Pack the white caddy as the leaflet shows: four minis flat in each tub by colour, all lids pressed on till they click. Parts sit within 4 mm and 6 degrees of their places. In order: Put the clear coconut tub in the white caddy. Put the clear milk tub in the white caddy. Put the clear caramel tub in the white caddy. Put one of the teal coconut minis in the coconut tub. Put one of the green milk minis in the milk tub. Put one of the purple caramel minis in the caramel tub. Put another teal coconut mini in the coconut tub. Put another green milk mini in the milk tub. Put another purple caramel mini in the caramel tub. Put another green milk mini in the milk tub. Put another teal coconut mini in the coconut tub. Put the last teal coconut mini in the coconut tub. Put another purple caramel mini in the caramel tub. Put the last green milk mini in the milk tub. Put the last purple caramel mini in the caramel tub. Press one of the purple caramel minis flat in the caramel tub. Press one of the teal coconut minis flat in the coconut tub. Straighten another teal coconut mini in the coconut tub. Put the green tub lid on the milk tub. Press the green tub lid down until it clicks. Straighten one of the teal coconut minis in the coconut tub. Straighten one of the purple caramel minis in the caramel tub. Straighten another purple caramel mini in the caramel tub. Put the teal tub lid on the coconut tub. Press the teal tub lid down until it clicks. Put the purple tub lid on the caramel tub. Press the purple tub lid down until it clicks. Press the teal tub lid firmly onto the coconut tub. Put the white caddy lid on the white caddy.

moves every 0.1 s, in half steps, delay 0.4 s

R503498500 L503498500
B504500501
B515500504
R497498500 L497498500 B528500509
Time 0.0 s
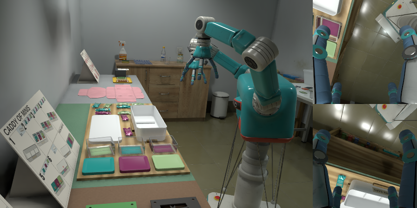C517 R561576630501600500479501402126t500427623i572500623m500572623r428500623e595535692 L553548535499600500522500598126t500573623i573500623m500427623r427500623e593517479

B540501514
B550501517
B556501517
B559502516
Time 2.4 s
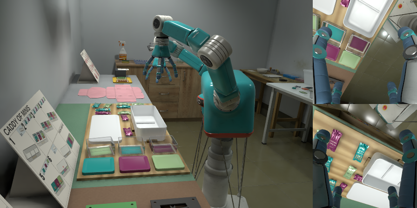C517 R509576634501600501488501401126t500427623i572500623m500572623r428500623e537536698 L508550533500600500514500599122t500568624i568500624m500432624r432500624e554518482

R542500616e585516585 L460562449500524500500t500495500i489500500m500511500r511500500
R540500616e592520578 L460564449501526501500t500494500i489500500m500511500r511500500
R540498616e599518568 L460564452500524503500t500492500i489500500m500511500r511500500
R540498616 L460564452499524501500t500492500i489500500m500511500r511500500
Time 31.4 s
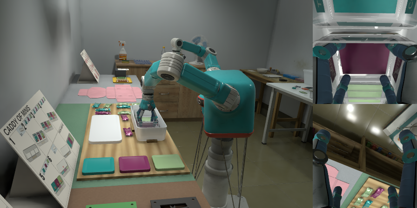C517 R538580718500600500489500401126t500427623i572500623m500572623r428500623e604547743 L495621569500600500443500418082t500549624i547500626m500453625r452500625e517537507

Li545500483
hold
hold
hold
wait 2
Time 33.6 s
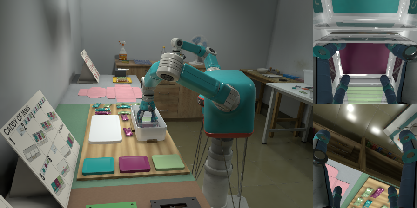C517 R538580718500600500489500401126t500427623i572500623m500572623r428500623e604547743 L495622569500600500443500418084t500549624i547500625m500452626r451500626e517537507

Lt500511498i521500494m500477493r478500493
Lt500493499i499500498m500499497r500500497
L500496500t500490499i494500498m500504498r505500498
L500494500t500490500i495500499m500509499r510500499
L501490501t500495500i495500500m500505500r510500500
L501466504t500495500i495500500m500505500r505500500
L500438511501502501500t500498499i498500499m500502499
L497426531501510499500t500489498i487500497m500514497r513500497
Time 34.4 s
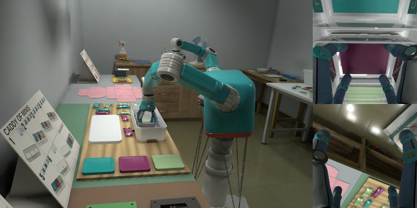C517 R538580718500600500489500401126t500427623i572500623m500572623r428500623e604547743 L495622569500600500443500418074t500544623i542500624m500457624r454500623e517537507

L496428552500524500500t500498500i498500500m500502500r502500500e501474538
L493446575500550500500t500494499i490500498m500509498r510500498e489486559
L492466591500574500500t500504501i504500501m500495501r496500501
L490484598500586500500
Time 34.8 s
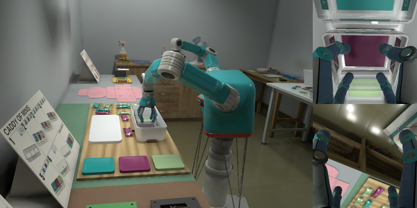C517 R538580718500600500489500401126t500427623i572500623m500572623r428500623e604547743 L495615570499600500443500418062t500537623i538500623m500462624r462500623e519535507

L490494598501588501500m500495501
L492498596501586501500
L490498598501588501500
L490498606501588501500
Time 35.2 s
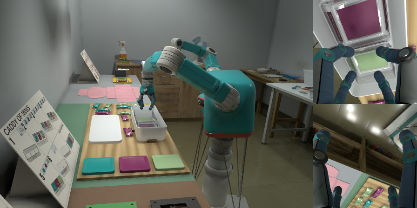C517 R538580718500600500489500401126t500427623i572500623m500572623r428500623e604547743 L493603586500600500417500443049t500532622i530500622m500469622r469500622e516532519

L490504609500582500500
L493532583500556500500
L496558549501528501500
L499568521
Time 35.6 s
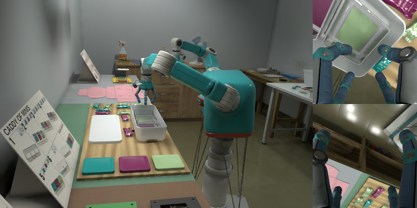C517 R538580718500600500489500401126t500427623i572500623m500572623r428500623e604547743 L491603608500600500400500507057t500536623i535500623m500465623r465500623e512539538

L500560506501502501500
L500534500
L501510499
hold
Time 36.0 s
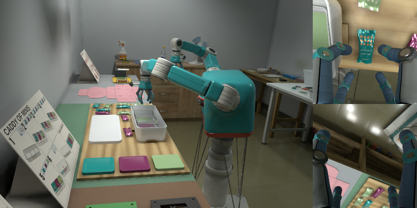C517 R538580718500600500489500401126t500427623i572500623m500572623r428500623e604547743 L490610626501600500413501549057t500536623i535500623m500465623r465500623e512549557

hold
L503500500499502501500t500504500i504500500m500495500r496500500
L507506501500504503500t500512500i512500500m500488500r488500500
L508508503501504501500m500488500
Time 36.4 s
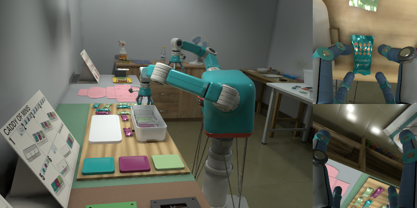C517 R538580718500600500489500401126t500427623i572500623m500572623r428500623e604547743 L490619627501600500413500550057t500536623i535500623m500465623r465500623e511554558

L507510501500504500500
L506520500
L503528500
L500526500
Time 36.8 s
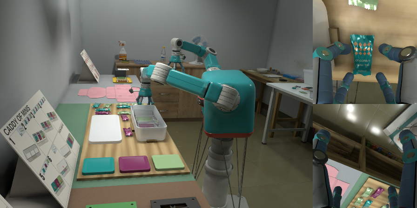C517 R538580718500600500489500401126t500427623i572500623m500572623r428500623e604547743 L490620627499600500414499551065t500540623i539500623m500461623r461500623e511554558

L500518500
L503508500
hold
Lr499500500
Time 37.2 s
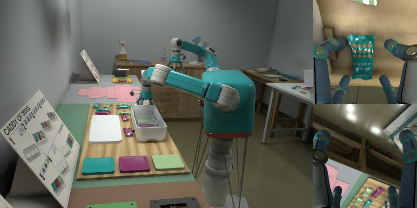C517 R538580718500600500489500401126t500427623i572500623m500572623r428500623e604547743 L491624627500600500415500553081t500548623i547500623m500453623r453500623e511556558

Li501500500
Lt500496500i496500500m500504500r504500500
L501494499t500488500i488500500m500512500r512500500
L501486499
L500486500t500488500i488500500m500512500r512500500
Lt500488500i488500500m500512500r512500500
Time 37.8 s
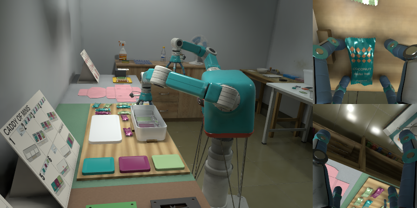C517 R538580718500600500489500401126t500427623i572500623m500572623r428500623e604547743 L491626627500600500415500553082t500548623i547500623m500453623r453500623e511558559

Lt500498500i497500500m500503500r503500500
Lt500497498i494500498m500505498r505500498
Lt500497498i493500498m500505498r505500498
Lt500492498i490500498m500509498r508500498
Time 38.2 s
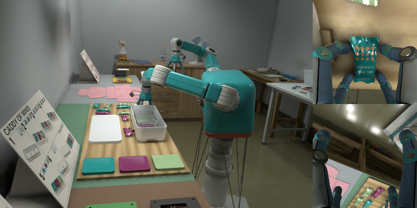C517 R538580718500600500489500401126t500427623i572500623m500572623r428500623e604547743 L491625627500600500415500553059t500536623i537500623m500463623r463500623e511557558

Lr508500499
Lt500493499i490500498m500510498r510500498
Lt500493498i489500497m500511497r511500497
hold
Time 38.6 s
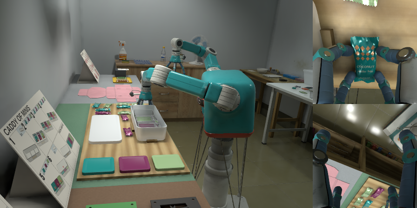C517 R538580718500600500489500401126t500427623i572500623m500572623r428500623e604547743 L491625627499600500415500552051t500532622i532500622m500468622r469500622e511557559

hold
L501494499
L501472499
L501444499
L501426496
L504420487
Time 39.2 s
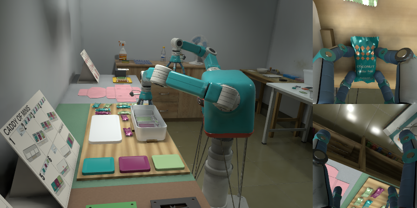C517 R538580718500600500489500401126t500427623i572500623m500572623r428500623e604547743 L491624627499600500415499552048t500530623i531500623m500468623r469500623e511557559

L506428460503500500500e503450449
L510442431507502501500
L511468401513502501500
L514488381517502503500
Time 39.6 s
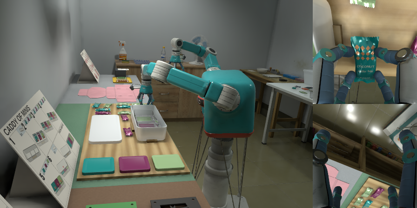C517 R538580718500600500489500401126t500427623i572500623m500572623r428500623e604547743 L491613626499600500415499553048t500530623i531500623m500468623r469500623e512551557

L516496374520502503500
L518496374521504504500
L517498373523504506500
L517498373521502504500e564516349
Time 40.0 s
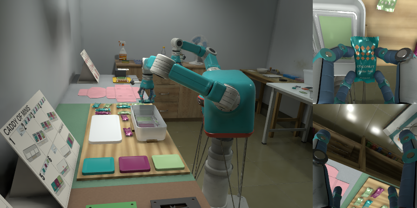C517 R538580718500600500489500401126t500427623i572500623m500572623r428500623e604547743 L493603609498600507416494553048t500530623i531500623m500468623r469500623e511542539

L517498373520502503500e581516360
L517500376517502503500e592520374
L516506377516502504500e600522391
L514514384514502503500
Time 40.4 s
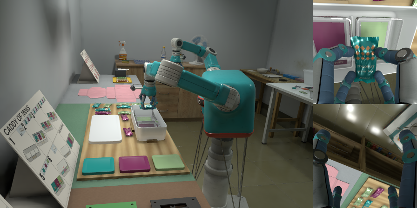C517 R538580718500600500489500401126t500427623i572500623m500572623r428500623e604547743 L495603582495597524417482553048t500530623i531500623m500468623r469500623e516543503

L511524415510502501500
L507528448507502501500
L503518475
hold
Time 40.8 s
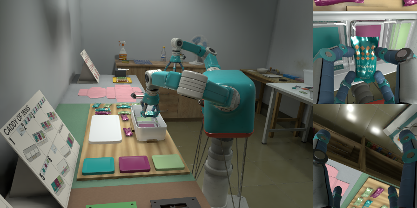C517 R538580718500600500489500401126t500427623i572500623m500572623r428500623e604547743 L498604555493592538419473551048t500530623i531500623m500468623r469500623e536547475

hold
hold
L500502503499498499500
L497508506
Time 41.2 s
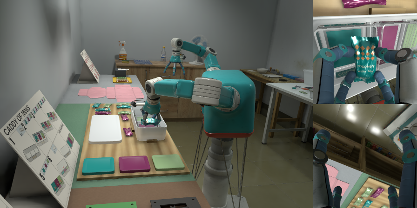C517 R538580718500600500489500401126t500427623i572500623m500572623r428500623e604547743 L499609545492590542420469551048t500530623i531500623m500468623r469500623e547550466

L499520504
L501532501
L503536500
L503536500
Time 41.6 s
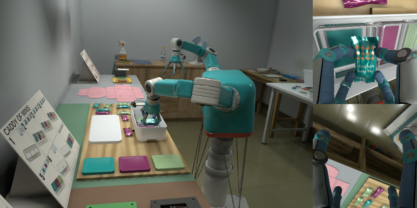C517 R538580718500600500489500401126t500427623i572500623m500572623r428500623e604547743 L499609545493591541419470551048t500530623i531500623m500468623r469500623e547550466

L500530500
L500520500
L501508499
L503502500
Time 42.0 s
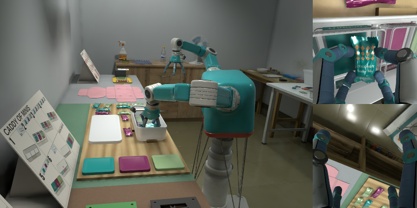C517 R538580718500600500489500401126t500427623i572500623m500572623r428500623e604547743 L499617546493591541419471550048t500530623i531500623m500468623r469500623e545552466

hold
hold
hold
Lt500496499i493500498m500508498r507500498
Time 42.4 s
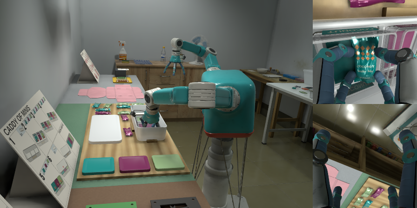C517 R538580718500600500489500401126t500427623i572500623m500572623r428500623e604547743 L499621546493591541419470551048t500530623i531500623m500468623r469500623e544554467

Lt500501500i499500500m500502500r501500500
Lt500505500i503500500m500497500r496500500
Lt500505501i504500501
Lt500505501i505500501m500496501r496500501
L500496500t500502500m500498500r498500500
L500484500i501500500
L500468500
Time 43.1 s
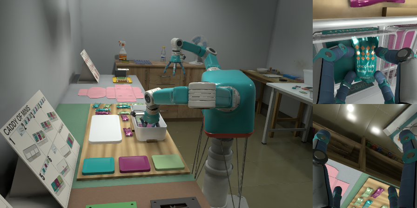C517 R538580718500600500489500401126t500427623i572500623m500572623r428500623e604547743 L499621546493591541419470550050t500531623i531500623m500468623r468500623e544554466

L501454501
L501446501
L501448499
L501458499
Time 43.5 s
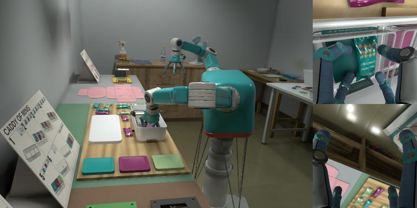C517 R538580718500600500489500401126t500427623i572500623m500572623r428500623e604547743 L499620546493591541419470550057t500535623i535500623m500465623r465500623e544554466

L500476500
hold
hold
hold
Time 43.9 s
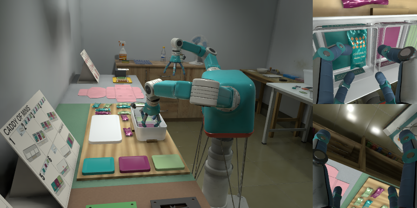C517 R538580718500600500489500401126t500427623i572500623m500572623r428500623e604547743 L499610546493591541419470551057t500535623i535500623m500465623r465500623e546551466

R476488484500504500500t500508500i492500500m500492500r508500500 L503472500
R448480465500510500500t500512500i488500500m500488500r512500500 L501444499
R418482446500512500500t500511500i489500500m500489500r511500500 L501428493e514480500
R400490434500514500500t500509499i490500499m500490499r510500499 L504422484e520480497
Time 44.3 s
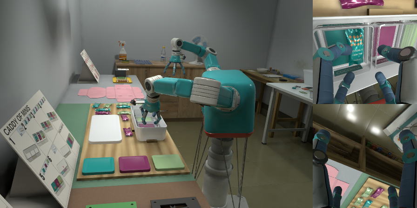C517 R538580718500600500489500401126t500427623i572500623m500572623r428500623e604547743 L499607546493591541419470551057t500535623i535500623m500465623r465500623e546550466

R393494429500516500500t500506500i490500500m500490500r510500500e376490463 L507422473e528480494
R388496425499520501500t500505500i489500500m500489500r511500500 L513428459497500500500e531488492
R388496425499522501500t500505500i488500500m500488500r512500500 L518438439486500497500
R390498426500522500500t500506500i489500500m500489500r511500500 L525452421475500494500
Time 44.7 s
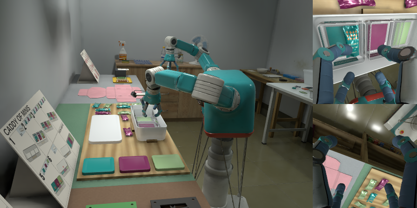C517 R525577709500600500482500402108t500439623i561500624m500561624r439500624e590547742 L499595545493591541419470551057t500535623i535500623m500465623r465500623e548548466

R390498429501524501500t500508500i490500500m500490500r510500500 L528470409470500493500
R390498429500524503500t500508500i495500500m500495500r505500500 L531486398467500493500
R390500426500522503500t500509500i496500500m500496500r504500500e414496394 L533496394469500494500
R391506428500520503500t500504500i499500500m500499500r501500500e419498380 L533500400472500494500
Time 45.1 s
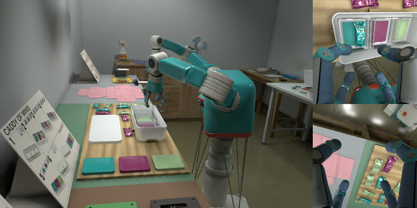C517 R500577693501600500467500406089t500446623i548500623m500548623r452500623e562545731 L502581534493594535419475552057t500535623i535500623m500465623r465500623e555545464

R401522435500518503500t500505500i487500498m500487498r513500498e431512380 L528504418476500493500
R415542446499516501500i499500500m500499500r501500500e445524385 L518508442480500494500
R435560463t500507499i491500498m500491498r509500498 L510506470487500499500
R456570473501502501500t500502500i505500501m500505501r495500501 L504500490494500500500
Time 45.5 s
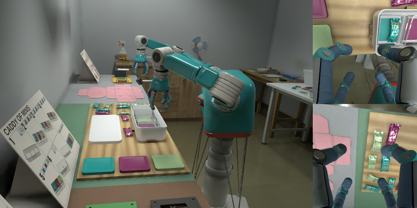C517 R475578677501600500451500413072t500456623i541500623m500541623r459500623e540545711 L508579511497599512418491556057t500535623i535500623m500465623r465500623e563546461

R475578486i504500500m500504500r496500500
R486582494
R494586497t500499500i503500500m500503500r497500500
R500584500
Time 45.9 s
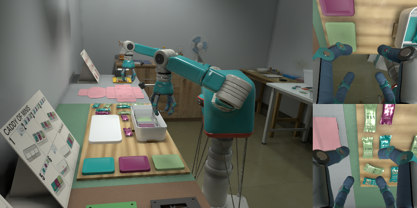C517 R458588666501600500443500418060t500461623i535500622m500535622r465500622e527549686 L511580500500600500417499556057t500535623i535500623m500465623r465500623e569547459

R501574501
R501560501
R501534499
R501510499
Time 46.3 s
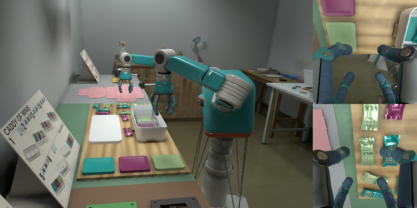C517 R455608665501600500443501418066t500460623i540500623m500540623r460500623e524559684 L511580500500600500418500557057t500535623i535500623m500465623r465500623e568547459

hold
hold
R499498501t500497500i504500500m500504500r496500500
R496500501t500488500i512500500m500512500r488500500
